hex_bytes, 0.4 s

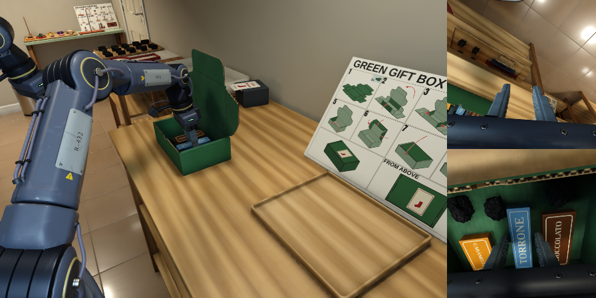R -126 457 812, 12 99 6, -45 0 89, 40. L -466 296 708, 14 97 22, -84 0 54, 34. Base. Camera 478, -3 52 86, 100 6 0

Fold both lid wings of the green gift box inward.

89F61F4C77D07DA73FA217FD801803800800800B08800800800
